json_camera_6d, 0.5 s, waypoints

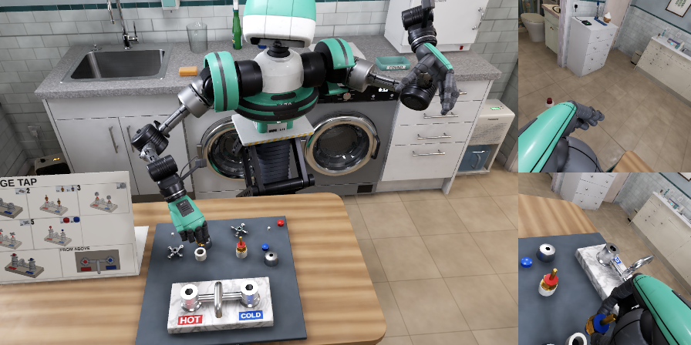R -163 180 1070, 8 74 66, 58 51 -64, 10, tips 14 27 124, 19 61 126, 6 44 67, -9 40 59, -21 39 53. L 389 -180 921, -49 87 -7, -85 -46 28, 96, tips 15 12 123, 21 -106 124, 4 -106 125, -13 -107 122, -28 -104 102. Base. Camera 923, -1 -78 -63
{"right": {"position": [-0.163, 0.180, 1.070], "rotation": [0.810, -0.434, 0.395, 0.582, 0.507, -0.636], "gripper": 0.010, "thumb": [0.014, 0.027, 0.124], "index": [0.019, 0.061, 0.126], "middle": [0.006, 0.044, 0.067], "ring": [-0.009, 0.040, 0.059], "little": [-0.021, 0.039, 0.053]}, "left": {"position": [0.389, -0.180, 0.921], "rotation": [-0.208, -0.193, -0.959, -0.845, -0.458, 0.276], "gripper": 0.096, "thumb": [0.015, 0.012, 0.123], "index": [0.021, -0.106, 0.124], "middle": [0.004, -0.106, 0.125], "ring": [-0.013, -0.107, 0.122], "little": [-0.028, -0.104, 0.102]}, "base": [0.000, 0.000, 0.000]}

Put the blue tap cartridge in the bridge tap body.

{"right": {"position": [-0.093, 0.205, 0.974], "rotation": [0.614, -0.567, 0.549, 0.787, 0.384, -0.484], "gripper": 0.000, "thumb": [0.019, 0.049, 0.117], "index": [0.019, 0.041, 0.117], "middle": [0.006, 0.045, 0.062], "ring": [-0.010, 0.042, 0.056], "little": [-0.021, 0.040, 0.052]}, "left": {"position": [0.388, -0.178, 0.921], "rotation": [-0.207, -0.194, -0.959, -0.846, -0.457, 0.275], "gripper": 0.096, "thumb": [0.015, 0.012, 0.123], "index": [0.021, -0.106, 0.124], "middle": [0.004, -0.106, 0.125], "ring": [-0.013, -0.107, 0.122], "little": [-0.028, -0.104, 0.102]}, "base": [0.000, 0.000, 0.000]}
